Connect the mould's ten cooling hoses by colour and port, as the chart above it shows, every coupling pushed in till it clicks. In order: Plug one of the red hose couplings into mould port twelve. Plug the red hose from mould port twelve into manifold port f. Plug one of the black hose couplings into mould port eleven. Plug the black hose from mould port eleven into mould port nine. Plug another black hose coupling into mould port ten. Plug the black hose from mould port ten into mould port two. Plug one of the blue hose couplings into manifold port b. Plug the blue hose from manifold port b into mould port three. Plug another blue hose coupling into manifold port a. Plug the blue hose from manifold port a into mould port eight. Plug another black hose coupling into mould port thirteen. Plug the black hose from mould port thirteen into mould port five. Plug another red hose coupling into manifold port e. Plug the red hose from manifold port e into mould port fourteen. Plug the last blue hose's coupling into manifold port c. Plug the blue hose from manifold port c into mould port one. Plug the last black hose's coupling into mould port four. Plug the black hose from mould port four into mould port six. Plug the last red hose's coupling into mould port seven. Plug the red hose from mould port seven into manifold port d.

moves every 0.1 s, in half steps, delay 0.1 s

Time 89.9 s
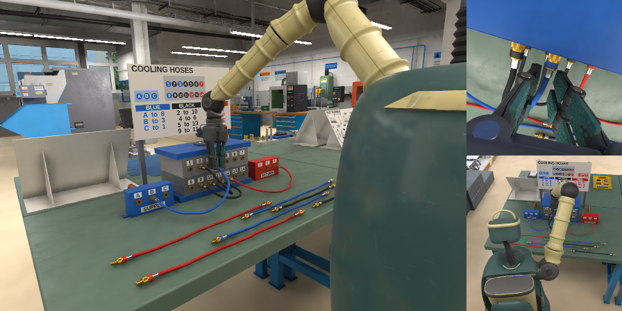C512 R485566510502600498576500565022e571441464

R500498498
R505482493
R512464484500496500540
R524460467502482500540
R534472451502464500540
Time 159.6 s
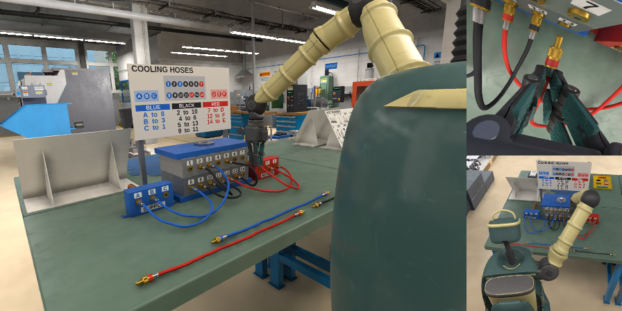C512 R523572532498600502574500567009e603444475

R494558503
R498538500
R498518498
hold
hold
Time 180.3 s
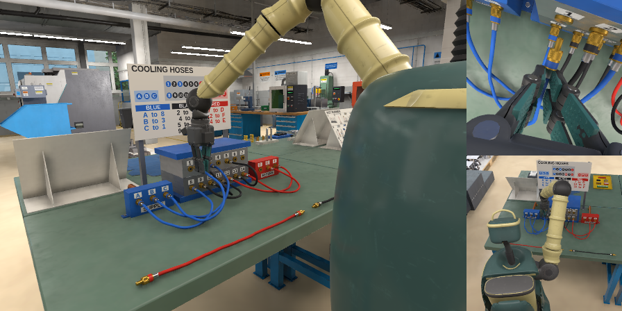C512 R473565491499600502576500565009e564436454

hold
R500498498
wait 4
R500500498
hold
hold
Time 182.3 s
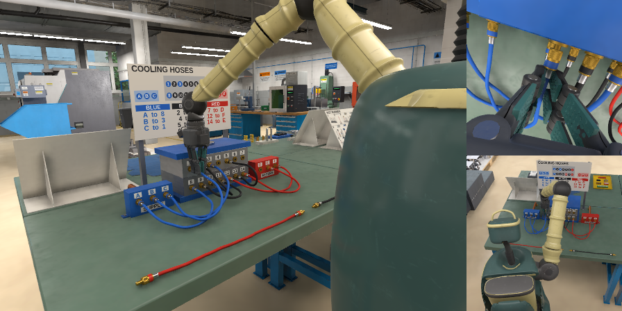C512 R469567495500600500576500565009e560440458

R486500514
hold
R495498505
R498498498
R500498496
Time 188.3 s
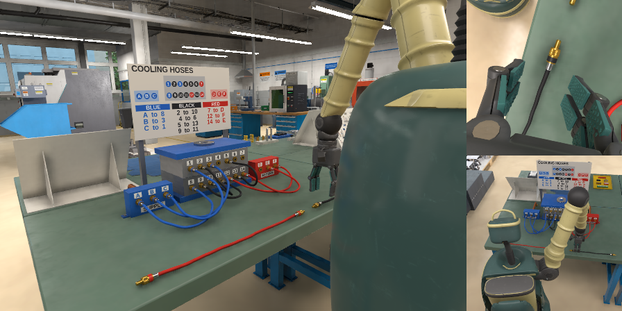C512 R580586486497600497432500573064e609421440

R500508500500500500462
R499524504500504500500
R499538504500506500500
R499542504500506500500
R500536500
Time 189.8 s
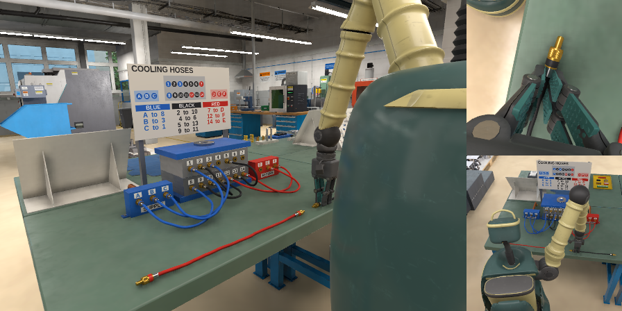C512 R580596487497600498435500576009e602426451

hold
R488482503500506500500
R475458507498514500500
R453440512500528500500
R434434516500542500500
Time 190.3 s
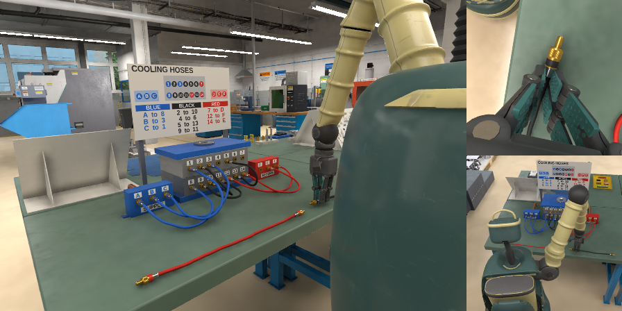C512 R578592488497600498439500579009e602424447

R416438522500550500500
R406446526500554500500
R402450526500556502500e413492450
R402448524500556502500e411498451
R402448524500554502500e411502449
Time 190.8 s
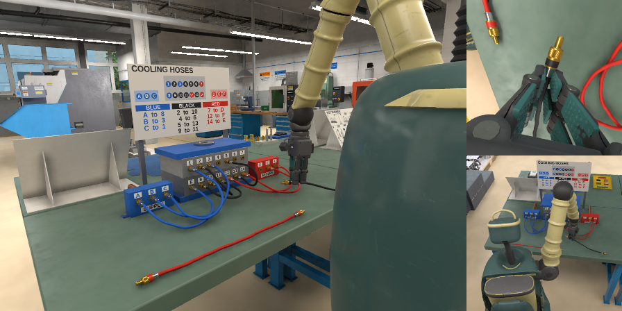C512 R556577494497600500480500598009e584419432

R402448526500554500500
R402452526500554500500
R400458526498554502500
R397466529500556502500
R395472529500556500500e397538464
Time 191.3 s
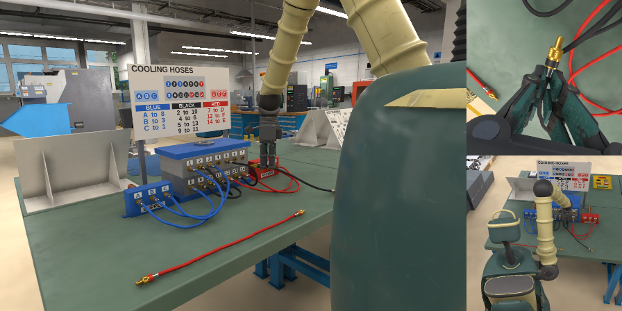C512 R530564500498600501530500595009e559422419

R393482527500554500500e396548471
R397492529500552502500e405552482
R415512533500544502500
R438530534500532502500
R461536529502516502500
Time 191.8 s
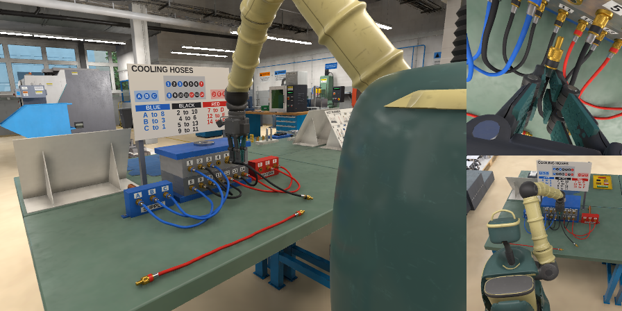C512 R503561508499600501571500570009e532435413

R480530521
R495516509
R500504502500500500500
hold
hold
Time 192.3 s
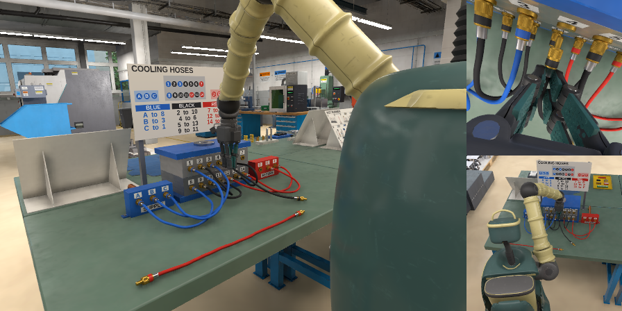C512 R497567512498600502576500565009e527440417

R502500500
hold
R502500500
R502500500
hold
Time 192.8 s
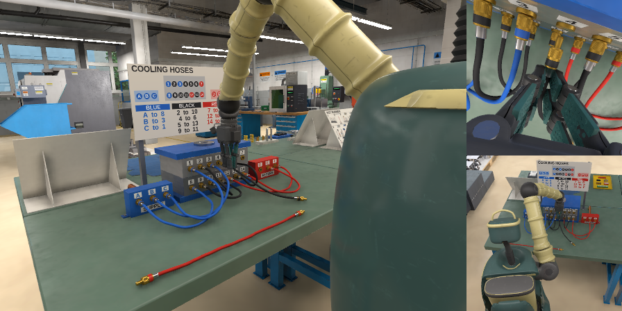C512 R497567513498600502576500565009e527440417

hold
hold
R499498504498500498500
R495498507496500497500
R493500509
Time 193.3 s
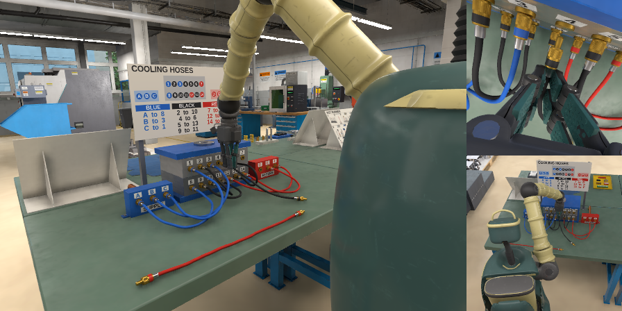C512 R497567513499600501576500565009e526441419

R491500509
R491498509
R491498511
R490500513
R488500516
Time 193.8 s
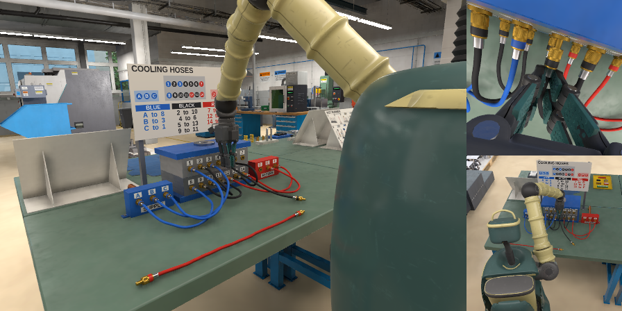C512 R495567516500600500576500565009e525443421

R486500516
R482500520e489512507
hold
hold
R495498507
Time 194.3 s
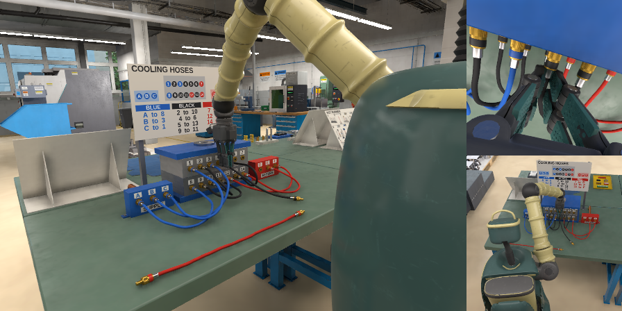C512 R493567517501600498576500565009e524445422

R500498500
R502498498
hold
hold
R500498498502500500515
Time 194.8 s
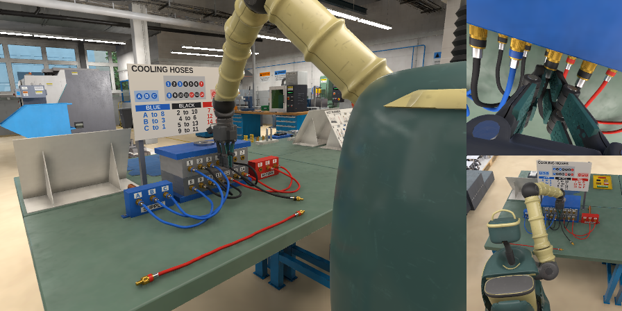C512 R493567517500600500576500565009e524444421

R500498498502500500512
hold
hold
R504488498
R509468491
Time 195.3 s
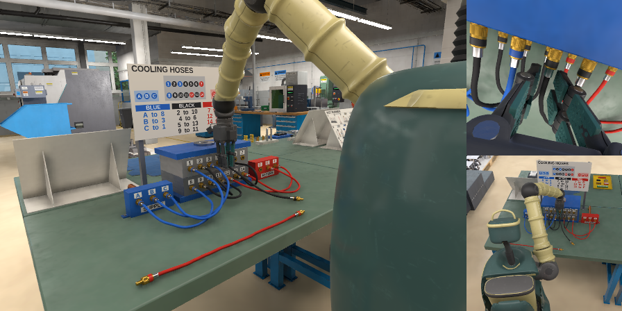C512 R494567517500600501576499565021e524444421

R520456485500510502540
R536464481500530502540
R546478480500544500540e506484467
R550492480500550500526e513482478
R550498480500552500500e511486478
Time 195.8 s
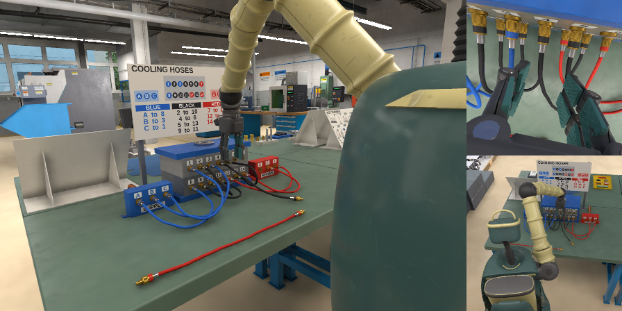C512 R501559514499600501587500549062e527439414

R554500481500554500500e514486484
R552500481500552498500e514486484
R552500481500552498500e510490483
R552504479500552500500e514488486
R552506479500552500500e510490487
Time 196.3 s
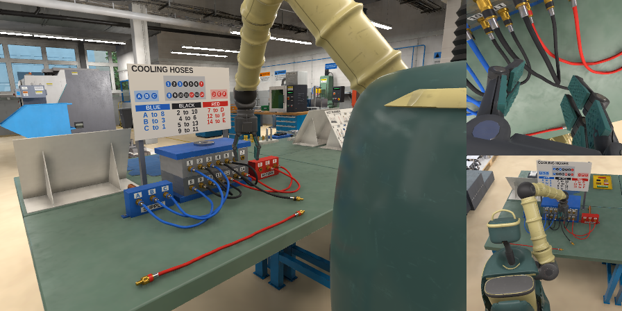C512 R515559509500600502600500503064e531435409

R552506481500554500500e506492487
R550510482500552498500e511492493
R550516480500552498500e503496494
R548520482500552498500e504496500
R546524482500552500500e504498503
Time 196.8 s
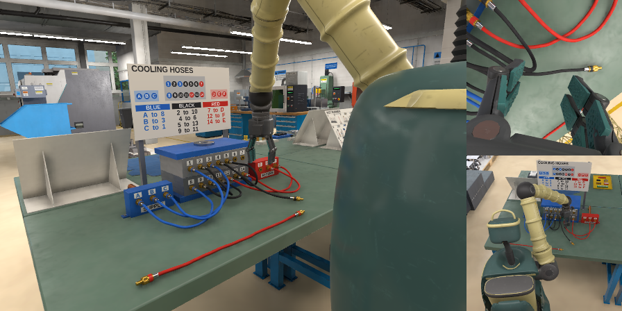C512 R530562503501600502587500450064e535432406

R546528482500552500500e490508501
R544530484500552498500e488508503
R540532485500552498500e499502512
R540536485500552498500e492508513
R539538487502552498500e475518511
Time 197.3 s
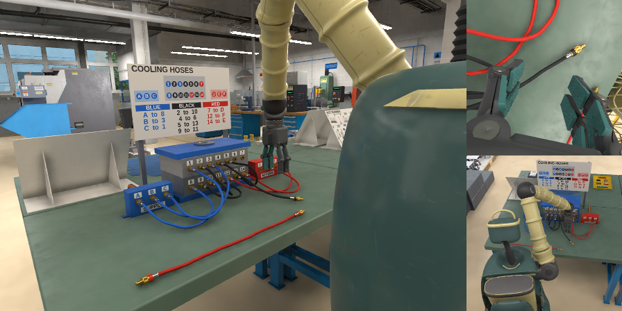C512 R540569499502600501557500418064e534433408

R529542486500552498500e465526512
R521546489500552498500e462534517
R515550494500550498500e473528526
R508548497500546500500e492516535
R502534498500534500500e497510527
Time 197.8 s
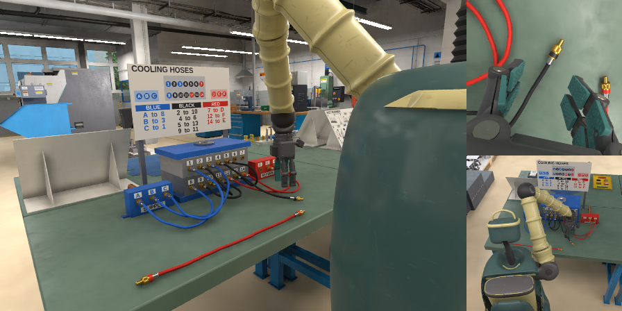C512 R548581497504600500512500401064e527439413

Re495506511
R500502500
R500498500
hold
hold
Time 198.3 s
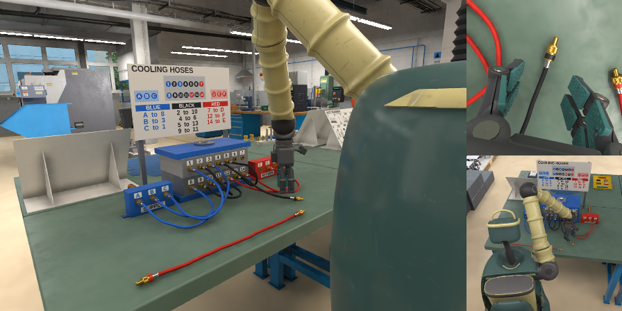C512 R548586496504600499497500400064e526441417

hold
R498498498
hold
hold
hold
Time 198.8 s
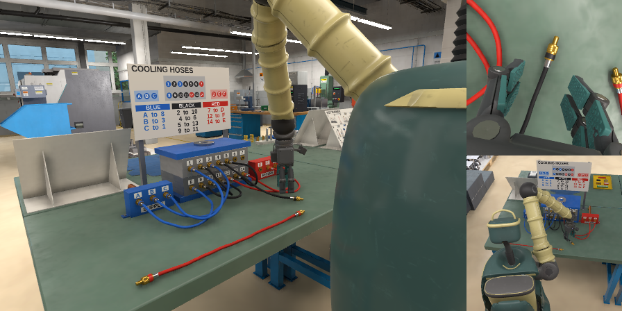C512 R548586496504600499497500400064e526441417

R502516502500504504462
R504534503501508508500
R504544503501508508500
R502542502501504506500
R500532498
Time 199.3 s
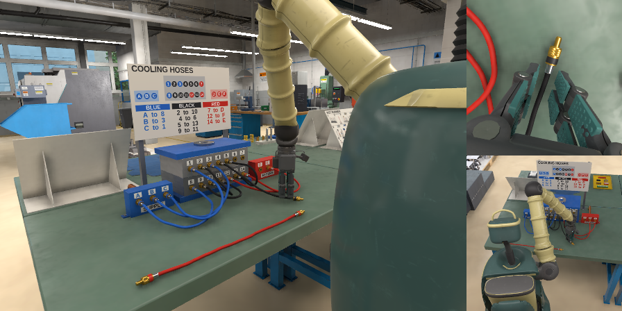C512 R549594497499600500492500400026e530441427

R500520498
R500510500
hold
hold
R500504500500500500490
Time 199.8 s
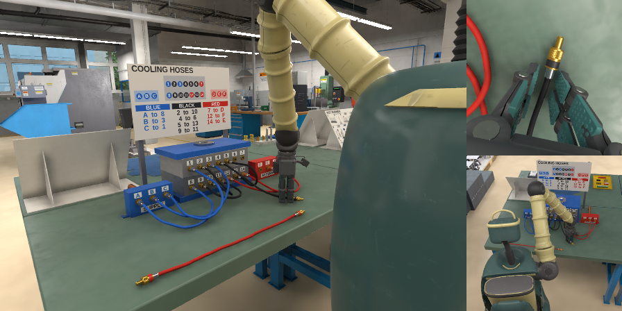C512 R549596497499600500492500400026e531441429

R500504500500500500490
R500504500500500500490
R500502500500500502492
R500502500500500502492
R500502500500500500492
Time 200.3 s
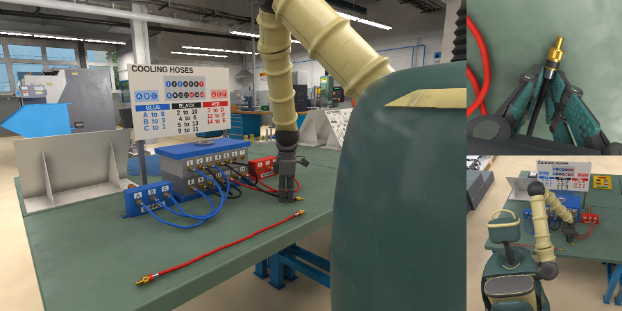C512 R549596497498600500492500400016e531441429

hold
R498502500500500500495
R500502500500500502495
R500502500500500502495
hold
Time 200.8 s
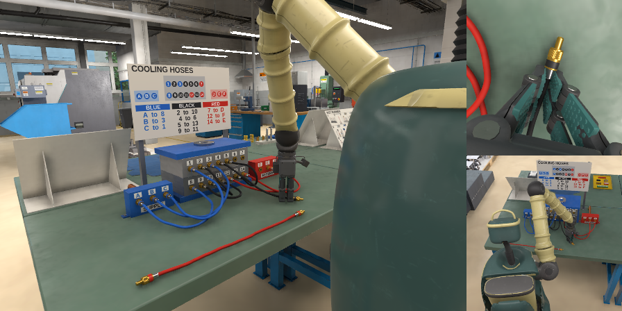C512 R549596497499600500492500400009e531441429

hold
R496482502500492500500
R494462503500482500500
R492450503500468500500
R494450503500454498500
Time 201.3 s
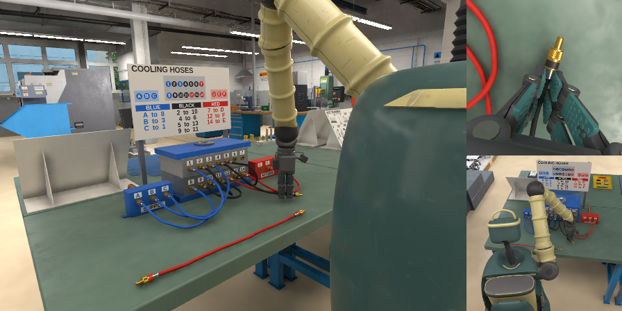C512 R548591498499600500501500400009e532440426

R495452507500448496500
R493454507500448496500
R491456505502448498500
R487454510502446498500
R486458514502446498500
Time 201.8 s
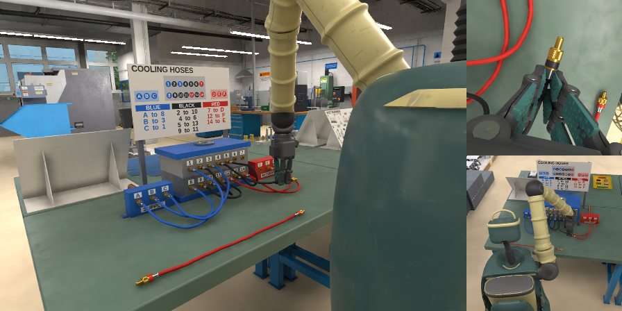C512 R546579499501600501547500412009e539432420

R480462517502446498500e525484489
R476464519502448498500
R472466520502448498500
R471470524502448500500
R471474526502446500500
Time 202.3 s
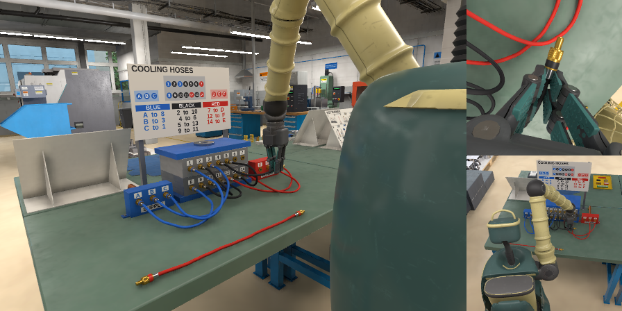C512 R540569504502600503584500445009e547427417

R469478526502446500500
R467478524504448500500
R467478526504448500500
R467482526504448500500
R465486528502446502500
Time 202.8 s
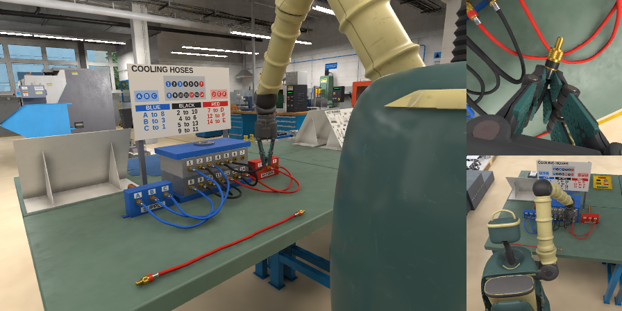C512 R531563511501600506600500492009e555425422

R463488529502446502500
R465488528502448502500
R465488527504448501500
R465494528504446501500
R465504530502448502500
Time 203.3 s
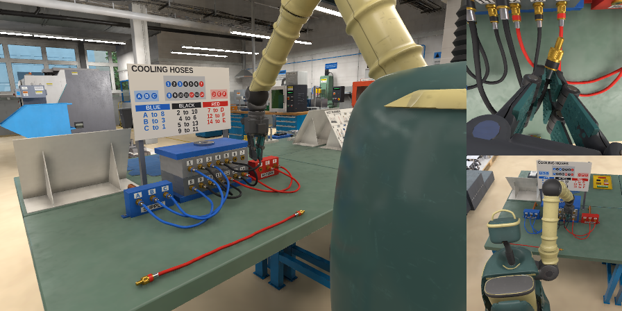C512 R522560519497600508591500541009e565424432

R467520530502460502500
R471534528502472502500
R476534521502484502500
R484526514
R495516507
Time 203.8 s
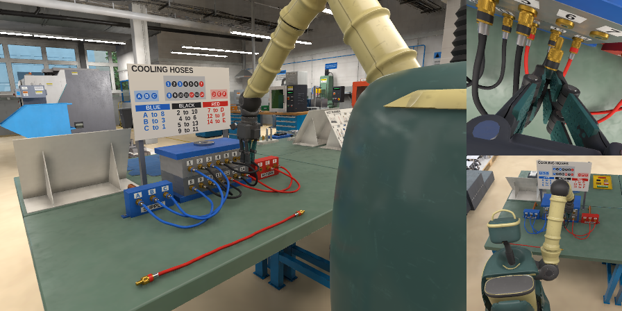C512 R514567527494600508576500565009e567430447

hold
R500498498
hold
hold
hold
